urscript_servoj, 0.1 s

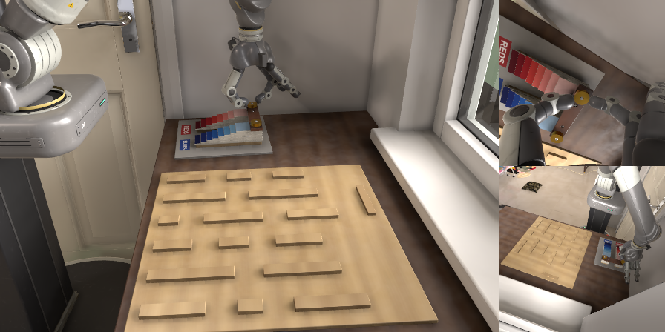R joints 8 43 52 108 -58 59 16, 499 286 70, -1 3 -100, 84 54 1, 23, tips 0 -25 158, 30 121 161, 0 22 160, -30 123 159. Torso joints 654. Camera 549 -877 548, -5 86 -50, 100 4 -2
servoj([0.1393, 0.7432, 0.9129, 1.8825, -1.0050, 1.0281, 0.2866])
rq_move(217)
set_thumb([0.000, -0.025, 0.158])
set_index([0.030, 0.121, 0.161])
set_middle([0.000, 0.022, 0.160])
set_ring([-0.030, 0.123, 0.159])
set_torso([0.654])

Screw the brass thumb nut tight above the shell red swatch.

servoj([0.1392, 0.7433, 0.9127, 1.8822, -1.0048, 1.0286, 0.2882])
rq_move(246)
set_thumb([0.000, -0.021, 0.158])
set_index([0.030, 0.124, 0.157])
set_middle([0.000, 0.018, 0.160])
set_ring([-0.030, 0.125, 0.157])
